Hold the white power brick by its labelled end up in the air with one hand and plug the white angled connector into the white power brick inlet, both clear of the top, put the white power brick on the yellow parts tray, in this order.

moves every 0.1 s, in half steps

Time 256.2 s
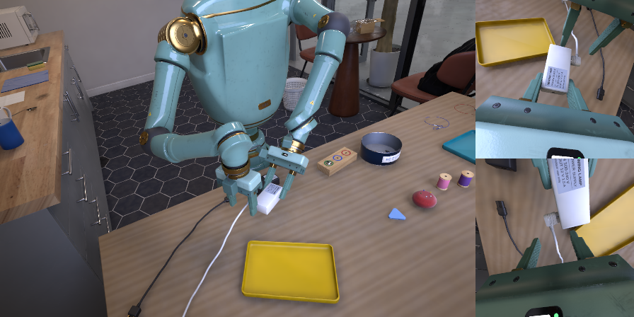C535 R487642390501600499579498438061e428606430 L509643402455567441420500560045e563556476

hold
R501500502
R501500502
R512502493
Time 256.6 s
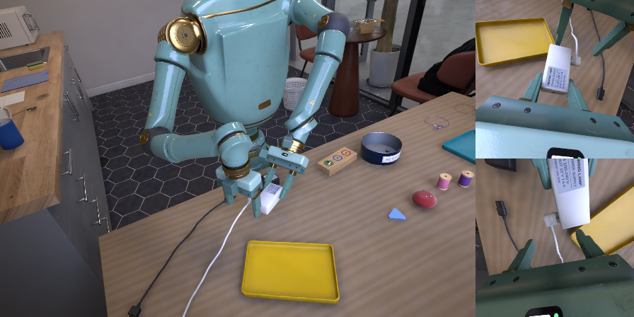C535 R487643390501600499579499438080e428607430 L509643402455567441420500560045e563556476

R528504485501498502500
R537504489503498501500e545506492
R538504500502498499500
R533502514
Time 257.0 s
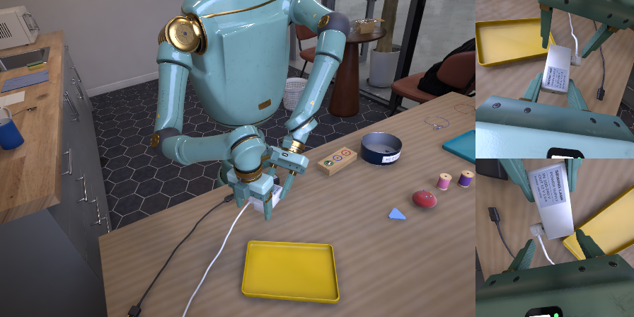C535 R494644388501600501580500440080e436608428 L509643402455567441420500560045e563556476

R527498524
R517498523500500500500
R509498513
R504498507
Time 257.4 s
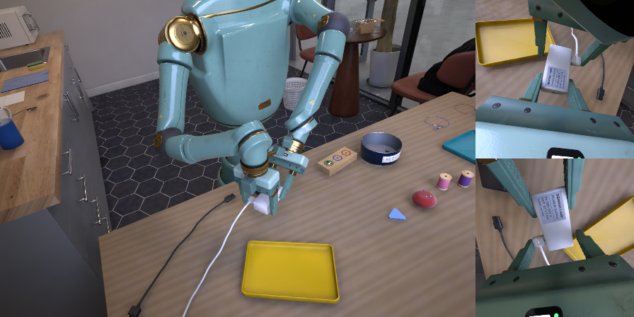C535 R498644392501600500580500440080e438608428 L509643402455567441420500560045e563556476

R503498505
hold
hold
R500500500500500500460
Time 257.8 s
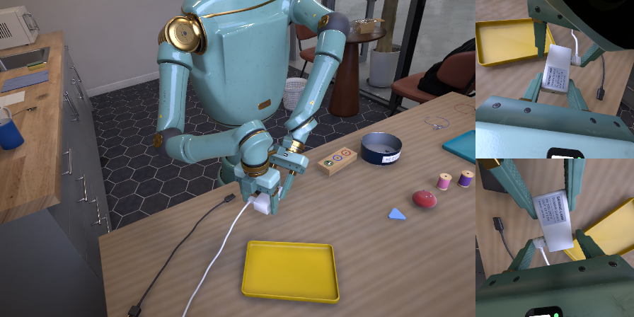C535 R498644393501600500580500440080e438608428 L509643402455567441420500560045e563556476

R500500500500500500460
R501498502500500500460
R501498502500500500460
R501498502500500500460
R501498502500500500460
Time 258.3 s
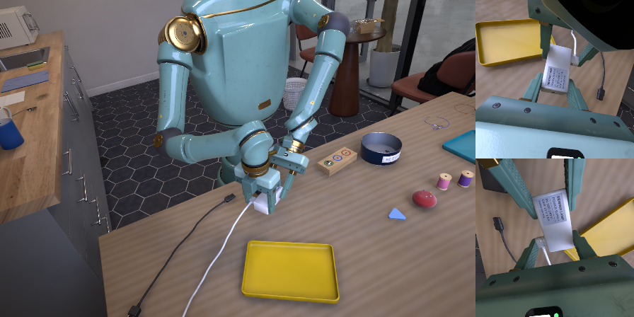C535 R498644393500600501580500439064e438608428 L509643402455567441420500560045e563555476

hold
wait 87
L498498501500500500521
hold
hold
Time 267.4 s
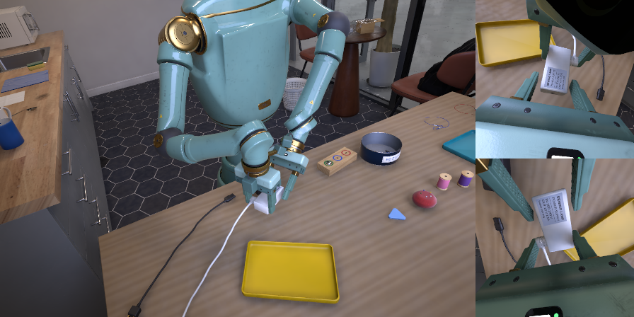C535 R498644393500600501580500439064e438608428 L509643402456567441420500560066e563555476

hold
hold
R498498501
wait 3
L507492512
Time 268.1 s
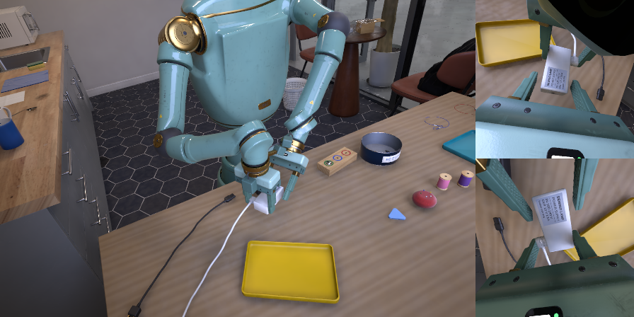C535 R498644393500600501580500439064e438608428 L509643402456567441420500560066e563555476

L519478526
R501498493500504500500 L531466540
R502500478500510500500 L538458550
R503502462500516500500 L537460548
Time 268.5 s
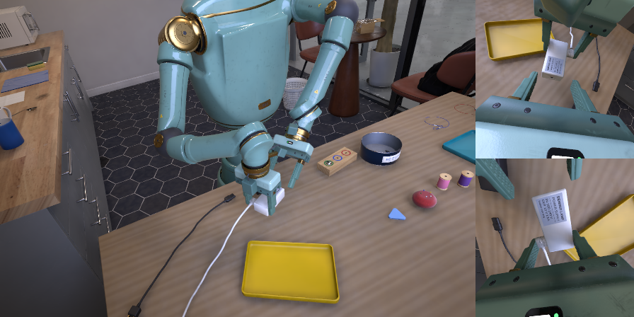C535 R498644390500600501577501437064e439607428 L514636409456567441420500560066e569545478

R502504449499522498500e528498492 L530466539
R502504440497528499500e534496491 L520478528
R503504433498532501500e537490485 L512486518500502500500
R503504428498534501500e541482478 L505492509
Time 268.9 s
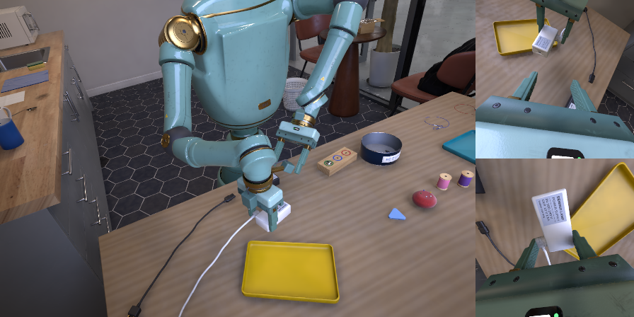C535 R499645378500600501564501423064e446606425 L519631416456567441420500560066e575538481

R503504424497534499500
R502510427497534499500
R502518431497532499500
R502530449497524499500 L501500502
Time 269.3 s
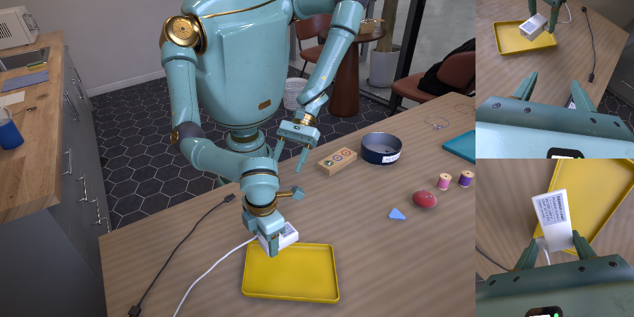C535 R499648363500600501543501410064e455600420 L519631416455567441420500560066e575538481

R501544472497512499500
R500548491497504499500
R501542497
R500530500
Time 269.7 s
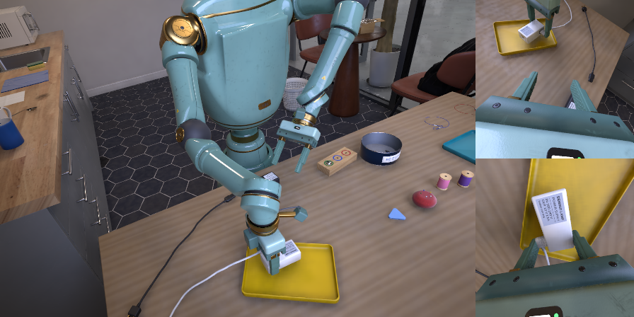C535 R499658359500600501538500407064e459599419 L519631416455567441420500560066e575538481

R500518500
hold
hold
R501498502
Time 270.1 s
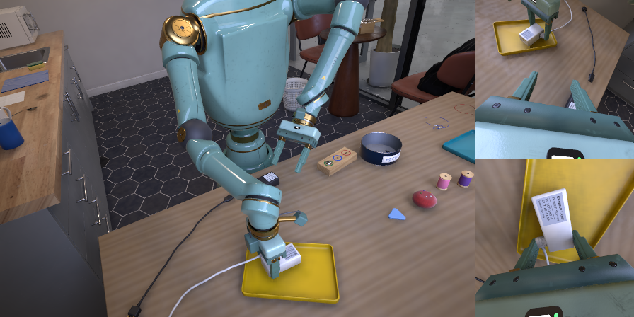C535 R500661359500600500538500407064e459599419 L519631416455567441420500560066e575538481

hold
hold
R498498501
hold
hold
R500498500500500500514
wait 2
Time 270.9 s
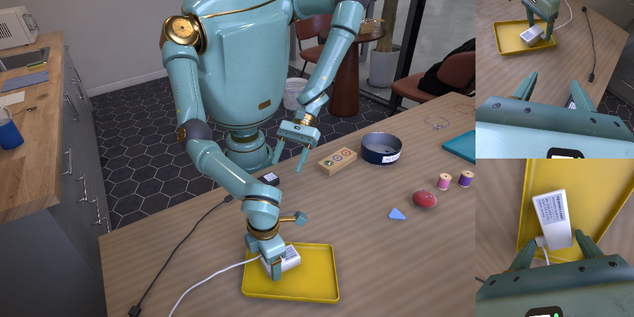C535 R499660359500600500538500407078e459599419 L519631416455567441420500560066e575538481

R501484502
R501460502
R498436501
R498420501
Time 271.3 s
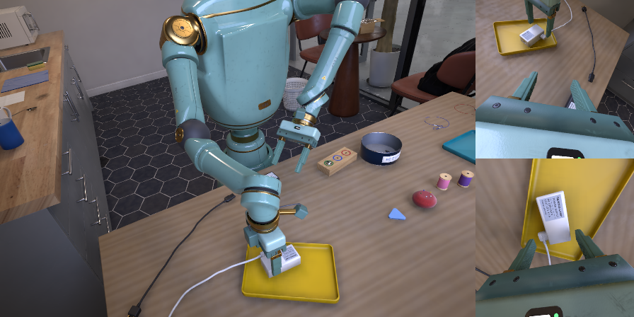C535 R500653359500600500538500407078e458598419 L519631416455567441420500560066e575538481

R498424501
R501438502
R500456500
R500474500
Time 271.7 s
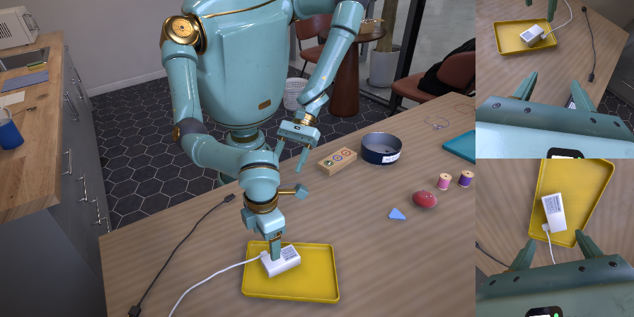C535 R500640359501600500538499407078e457596417 L519631416455567441420500560066e575538481

R498488501
R501494502
hold
hold
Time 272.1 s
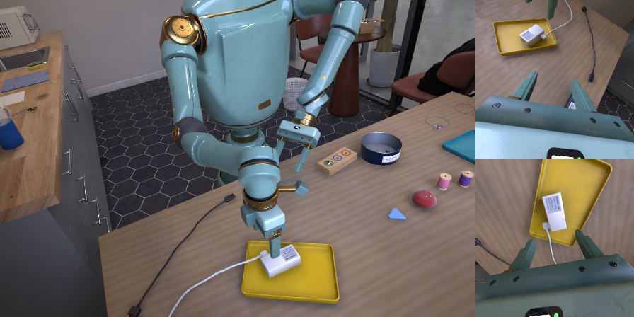C535 R500638359500600500538500407078e457596417 L519631416455567441420500560066e575538481

R498498501
hold
hold
hold
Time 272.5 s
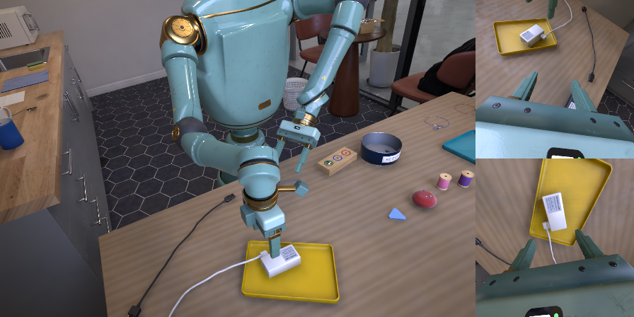C535 R499638359500600500538500407078e457596417 L519631416455567441420500560066e575538481

hold
hold
hold
hold
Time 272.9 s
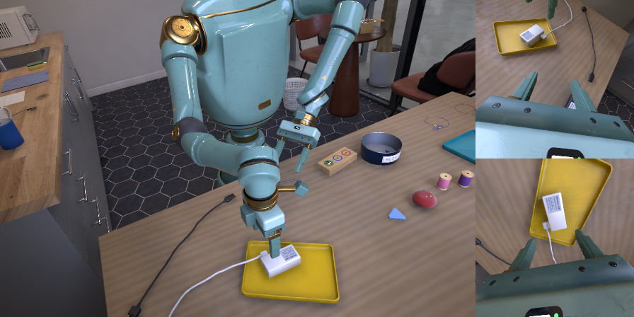C535 R499638359500600500538500407078e457596417 L519631416455567441420500560066e575538481

done
